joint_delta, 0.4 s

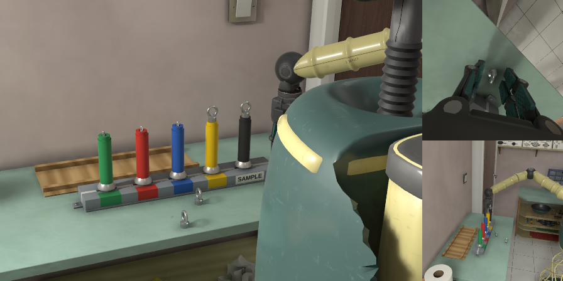R joints 112 43 52 90 107 69 103, 823 -305 37, 0 0 -100, -90 -43 0, 42. Torso joints 553. Base. Camera -543 507 709, 85 -37 -38, -39 -92 2

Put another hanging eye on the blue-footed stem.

R498500499499499496500460 B500500500
